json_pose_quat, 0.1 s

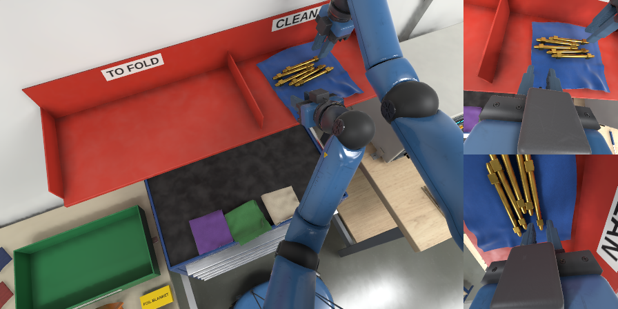R 761 -301 378, 8 11 -99, 99 6 9, 24. L 610 -151 397, 81 -6 -58, -8 -100 0, 28. Base. Camera 256 177 991, 42 -15 -90, -38 -93 -2
{"right": {"position": [0.761, -0.301, 0.378], "rotation": [0.008, -0.681, -0.729, -0.068], "gripper": 0.024}, "left": {"position": [0.610, -0.151, 0.397], "rotation": [0.018, 0.889, -0.034, 0.456], "gripper": 0.028}, "base": [0.000, 0.000, 0.000]}

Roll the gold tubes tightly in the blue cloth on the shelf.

{"right": {"position": [0.763, -0.301, 0.377]}, "left": {"position": [0.611, -0.151, 0.396]}, "base": [-0.001, 0.000, 0.000]}
